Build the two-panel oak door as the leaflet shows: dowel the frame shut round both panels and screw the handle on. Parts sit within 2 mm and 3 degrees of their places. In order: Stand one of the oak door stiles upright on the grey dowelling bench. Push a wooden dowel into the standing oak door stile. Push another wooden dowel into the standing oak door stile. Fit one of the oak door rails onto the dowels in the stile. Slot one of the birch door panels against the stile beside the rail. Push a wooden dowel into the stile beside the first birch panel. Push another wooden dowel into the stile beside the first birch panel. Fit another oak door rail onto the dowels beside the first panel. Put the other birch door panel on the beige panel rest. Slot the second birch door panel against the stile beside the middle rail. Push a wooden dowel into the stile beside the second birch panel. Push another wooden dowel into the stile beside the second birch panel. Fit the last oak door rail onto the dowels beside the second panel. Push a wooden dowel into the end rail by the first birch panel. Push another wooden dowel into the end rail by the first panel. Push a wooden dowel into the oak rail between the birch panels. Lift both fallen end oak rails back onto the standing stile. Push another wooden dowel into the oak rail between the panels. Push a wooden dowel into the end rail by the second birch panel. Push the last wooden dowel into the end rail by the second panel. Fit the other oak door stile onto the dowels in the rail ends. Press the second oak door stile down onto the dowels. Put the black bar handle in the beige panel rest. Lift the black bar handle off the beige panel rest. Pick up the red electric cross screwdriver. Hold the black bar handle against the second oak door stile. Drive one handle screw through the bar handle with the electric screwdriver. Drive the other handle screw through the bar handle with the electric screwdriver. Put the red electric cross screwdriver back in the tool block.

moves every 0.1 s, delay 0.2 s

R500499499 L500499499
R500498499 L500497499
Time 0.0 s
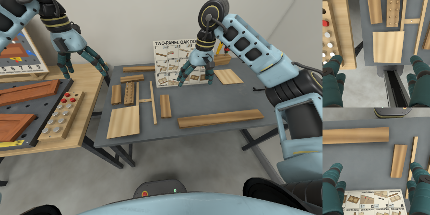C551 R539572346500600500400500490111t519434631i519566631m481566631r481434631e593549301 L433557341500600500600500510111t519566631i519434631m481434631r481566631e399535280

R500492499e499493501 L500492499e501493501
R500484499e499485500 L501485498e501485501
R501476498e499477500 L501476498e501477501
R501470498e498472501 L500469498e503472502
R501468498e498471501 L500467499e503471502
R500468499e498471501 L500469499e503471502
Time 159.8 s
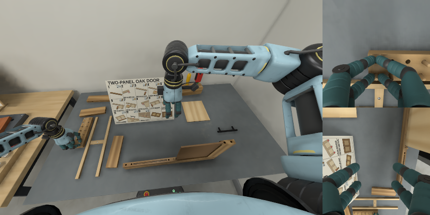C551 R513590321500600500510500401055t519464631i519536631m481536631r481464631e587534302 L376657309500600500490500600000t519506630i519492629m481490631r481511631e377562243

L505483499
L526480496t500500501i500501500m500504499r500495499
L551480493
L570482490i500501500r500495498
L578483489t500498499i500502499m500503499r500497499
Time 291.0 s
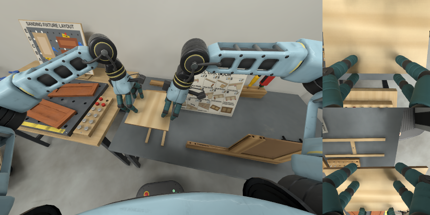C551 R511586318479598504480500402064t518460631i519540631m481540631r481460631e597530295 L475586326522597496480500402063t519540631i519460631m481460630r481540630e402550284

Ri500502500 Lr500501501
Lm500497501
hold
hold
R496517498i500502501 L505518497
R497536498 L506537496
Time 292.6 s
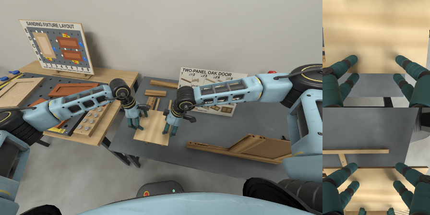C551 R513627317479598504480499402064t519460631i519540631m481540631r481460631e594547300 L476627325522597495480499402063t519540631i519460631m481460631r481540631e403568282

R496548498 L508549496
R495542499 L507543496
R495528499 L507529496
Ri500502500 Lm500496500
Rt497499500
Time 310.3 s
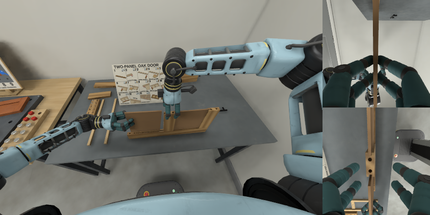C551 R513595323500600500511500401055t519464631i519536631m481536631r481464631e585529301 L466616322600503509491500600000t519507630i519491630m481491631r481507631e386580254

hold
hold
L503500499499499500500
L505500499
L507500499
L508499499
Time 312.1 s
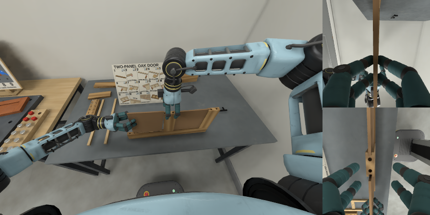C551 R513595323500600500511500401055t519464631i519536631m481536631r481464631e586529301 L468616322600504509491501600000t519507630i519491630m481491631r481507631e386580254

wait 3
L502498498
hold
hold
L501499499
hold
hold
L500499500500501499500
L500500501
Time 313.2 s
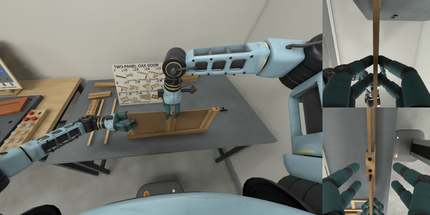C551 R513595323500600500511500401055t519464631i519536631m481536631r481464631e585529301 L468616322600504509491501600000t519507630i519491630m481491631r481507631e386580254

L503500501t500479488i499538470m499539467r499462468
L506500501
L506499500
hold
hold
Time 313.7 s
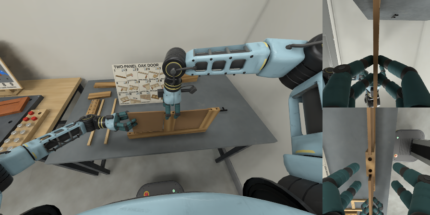C551 R513595323500600500511500401055t519464631i519536631m481536631r481464631e586529301 L469616323600503508492501600000t519507630i519492630m481492631r481507631e387581255

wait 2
L500499498
L498499498
L498499498501499500500
L498499498
hold
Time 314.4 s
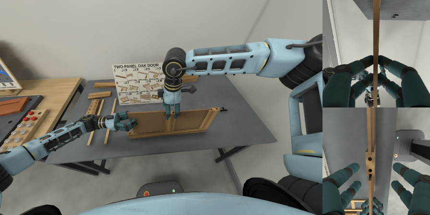C551 R513595323500600500511500401055t519464631i519536631m481536631r481464631e585529301 L469616323600503508492501600000t519507630i519492630m481492631r481507631e387581255

hold
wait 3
L501498498499501500500
L504498498
L506499499
L506499499
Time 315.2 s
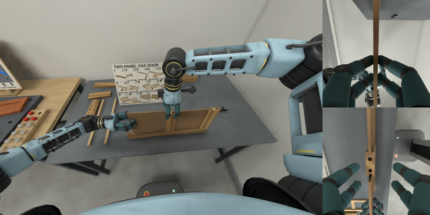C551 R513595323500600500511500401055t519464631i519536631m481536631r481464631e585529301 L468616322600503509491500600000t519507630i519492630m481492631r481507631e387581254

hold
L503499499
hold
hold
L500499499
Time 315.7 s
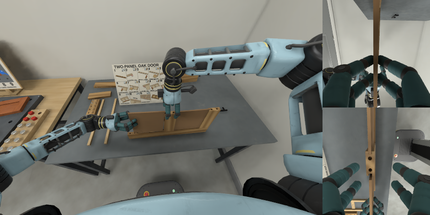C551 R513595323500600500511500401055t519464631i519536631m481536631r481464631e586529301 L469616322600503508492501600000t519507630i519492630m481492631r481507631e387581254

L498499499
L497499499500499500500
hold
hold
hold
hold
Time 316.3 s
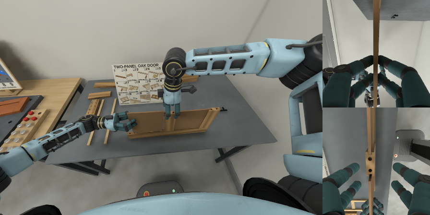C551 R513595323500600500511500401055t519464631i519536631m481536631r481464631e585529301 L468616322600503509491501600000t519507630i519492630m481492631r481507631e387581254

L501499499501500500500
L501499500
L504499501
L506499501
L506499500
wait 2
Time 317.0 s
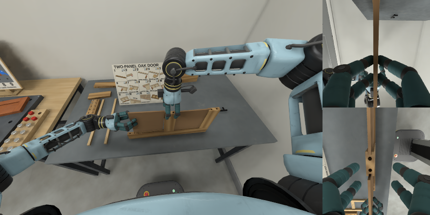C551 R513595323500600500511500401055t519464631i519536631m481536631r481464631e586529301 L469616323600503509491501600000t519507630i519492630m481492631r481507631e387581254

hold
hold
L500499499
L498499498
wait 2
L499499499
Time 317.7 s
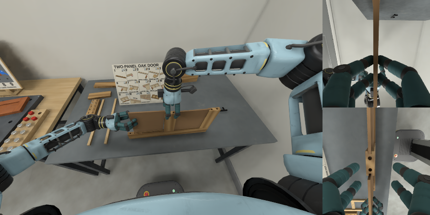C551 R513595323500600500511500401055t519464631i519536631m481536631r481464631e586529301 L469616323600503509491501600000t519507630i519492630m481492631r481507631e387581254

hold
hold
L501499499
L501499498500501500500
L501499496
L503499496499501499500
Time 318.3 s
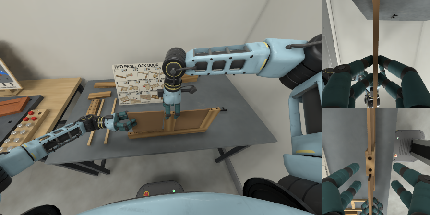C551 R513595323500600500511500401055t519464631i519536631m481536631r481464631e586529301 L468616323600503509491501600000t519507630i519492630m481492631r481507631e387581254

L506499497
L507499498500500499500
L505499499
hold
hold
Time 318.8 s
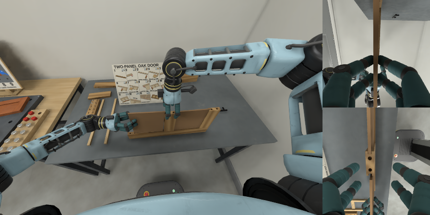C551 R513595323500600500511500401055t519464631i519536631m481536631r481464631e586529301 L470616322600503508492501600000t519507630i519492630m481492631r481507631e387581254

hold
L500499499
L498498498500499501500
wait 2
L500499499
hold
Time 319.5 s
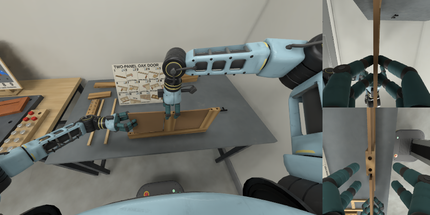C551 R513595323500600500511500401055t519464631i519536631m481536631r481464631e585529301 L469616322600504509491501600000t519507630i519492630m481492631r481507631e386581254

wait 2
L501499499t500479489i499538470m499539467r499461468
L501499500
hold
L501499500
hold
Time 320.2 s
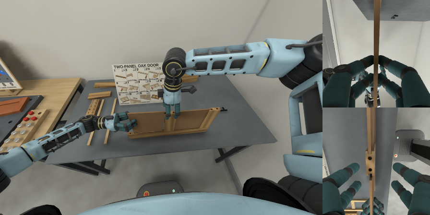C551 R513595323500600500511500401055t519464631i519536631m481536631r481464631e585529301 L469616322600504509491501600000t519507630i519492630m481492631r481507631e386581254

hold
hold
L501499500
hold
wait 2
L502499499
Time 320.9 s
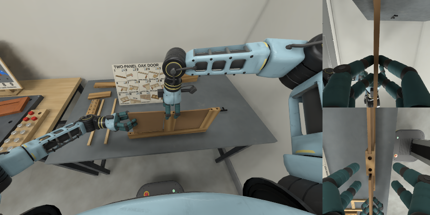C551 R513595323500600500511500401055t519464631i519536631m481536631r481464631e585529301 L469616323600504509491501600000t519507630i519492630m481492631r481507631e387581254

L503499499
L504499499
L504499499
hold
L502499499
hold
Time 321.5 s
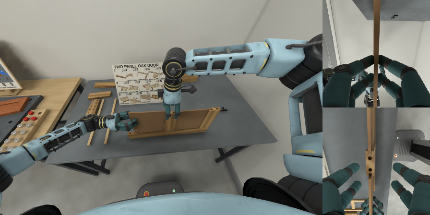C551 R513595323500600500511500401055t519464631i519536631m481536631r481464631e585529301 L470616323600504509491501600000t519507630i519492630m481492631r481507631e387581254

hold
L502501499500500498500
L503504499501500497500
L503506499501500496500
L503506499501500496500
L503505499
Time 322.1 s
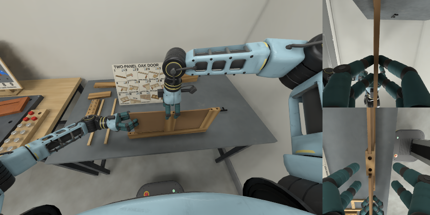C551 R513595323500600500511500401055t519464631i519536631m481536631r481464631e586529301 L471617323600502509491501600000t519507630i519492630m481492631r481507631e388582255

L502504499500500498500
L502503499
L502501499500500499500
L501500499
hold
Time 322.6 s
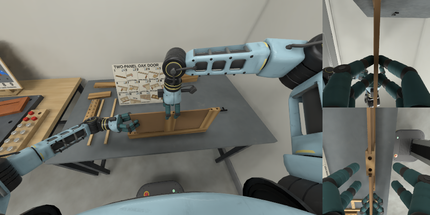C551 R513595323500600500511500401055t519464631i519536631m481536631r481464631e586529301 L471619323600498509491501600000t519507630i519492630m481492631r481507631e389584255

hold
hold
L501500498500499499500
hold
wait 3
L501498499
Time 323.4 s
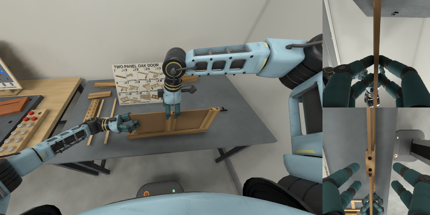C551 R513595323500600500511500401055t519464631i519536631m481536631r481464631e585529301 L471619323599498510490501600000t519507630i519492630m481492631r481507631e389585255

hold
L501498498
hold
L501500498
L501502498
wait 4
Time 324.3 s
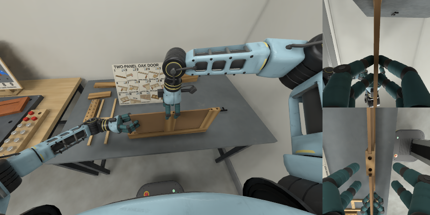C551 R513595323500600500511500401055t519464631i519536631m481536631r481464631e586529301 L471620322599498510490501600000t519507630i519492630m481492631r481507631e390585255

L501501499i499537470m499539466r499461467
L501502499
L502503499
L502503500
hold
L501502499
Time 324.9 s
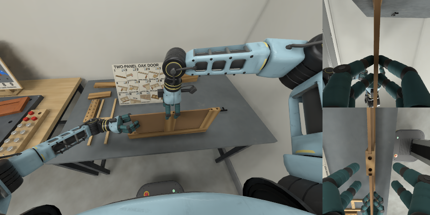C551 R513595323500600500511500401055t519464631i519536631m481536631r481464631e586529301 L471621322599498510490501600000t519507630i519492630m481492631r481507631e390585255

hold
Li499537471m499539467r499461467
hold
hold
L501499499
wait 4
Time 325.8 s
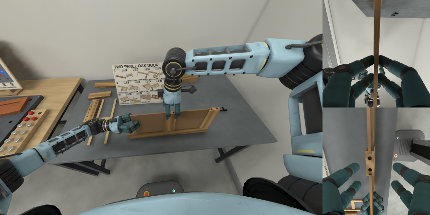C551 R513595323500600500511500401055t519464631i519536631m481536631r481464631e585529301 L471621323599498510490501600000t519507630i519492630m481492631r481507631e390586255

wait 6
Li499537471m499539466r499461467
R501498499 L501499499500500500500t500482491i499531478m499534475r499467475
R501489499 Lt500493497i500513494m500515493r500486493
R501478499 Lt500501500i500499500m500499500r500501500
R501478499 Lt500503500i500497500m500497500r500503500
L499500499t500505500i500496500m500496500r500504500
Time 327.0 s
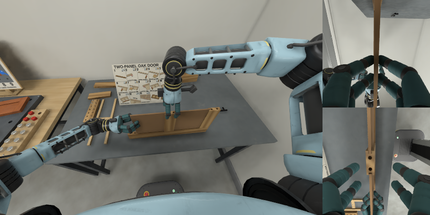C551 R513593323500600500511500401055t519464631i519536631m481536631r481464631e586528301 L471621322599498510490501600000t519508630i519491630m481491631r481507631e390585255

L487500497500500501500t500506500i500494500m500495500r500507500
L471501496500500503500m500496500
L462498495500499509500i500498500r500504500
L462493495499500516500
L469487495498500525500
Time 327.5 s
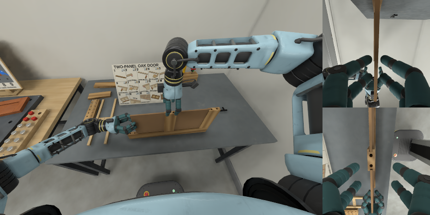C551 R513589323500600500511500401055t519464631i519536631m481536631r481464631e586527300 L465621322599500510490501599014t519515631i519485631m481485631r481515631e388584254

L475484496496501533500
L480481497496501538500
L481481498495501541500
L480483500496501541500
L477488504496500541500
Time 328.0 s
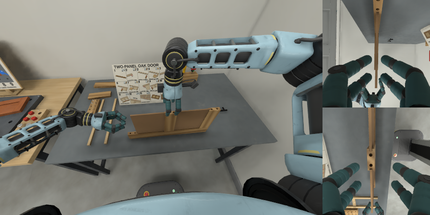C551 R513589323500600500511500401055t519464631i519536631m481536631r481464631e586527300 L453617320591541508490501600014t519515631i519485631m481484631r481516631e380569248

L471498511496500539500
L464508518496500538500
L457519526496500536500
L452527531496500535500
L450532533496500535500
